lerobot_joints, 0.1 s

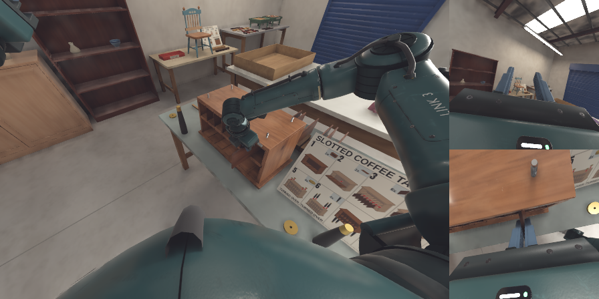R joints 103 25 -122 98 81 -78 136, 493 -175 221, 19 -34 -92, -88 -47 0, 5. L joints 72 68 -53 129 -12 -50 86, 521 261 667, 89 -9 46, -10 -100 0, 42. Torso joints 382. Base. Head -11 47. Camera 108 -14 649, 67 -13 -73, -18 -98 0
{"right_j1.pos": 102.8, "right_j2.pos": 24.6, "right_j3.pos": -122.5, "right_j4.pos": 97.7, "right_j5.pos": 81.0, "right_j6.pos": -77.6, "right_j7.pos": 135.6, "right_grip.pos": 5, "left_j1.pos": 71.6, "left_j2.pos": 68.1, "left_j3.pos": -52.6, "left_j4.pos": 128.7, "left_j5.pos": -11.5, "left_j6.pos": -49.7, "left_j7.pos": 85.8, "left_grip.pos": 38, "t1.pos": 381.8, "forward.pos": 0.0, "left.pos": 0.0, "turn_left.pos": 0.0, "pan.pos": -10.6, "tilt.pos": 47.2}

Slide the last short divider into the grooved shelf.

{"right_j1.pos": 102.7, "right_j2.pos": 24.6, "right_j3.pos": -122.7, "right_j4.pos": 97.4, "right_j5.pos": 81.1, "right_j6.pos": -77.9, "right_j7.pos": 135.5, "right_grip.pos": 18, "left_j1.pos": 71.7, "left_j2.pos": 68.1, "left_j3.pos": -52.6, "left_j4.pos": 128.7, "left_j5.pos": -11.5, "left_j6.pos": -49.7, "left_j7.pos": 85.8, "left_grip.pos": 38, "t1.pos": 381.7, "forward.pos": 0.1, "left.pos": -0.1, "turn_left.pos": 0.0, "pan.pos": -10.7, "tilt.pos": 47.2}
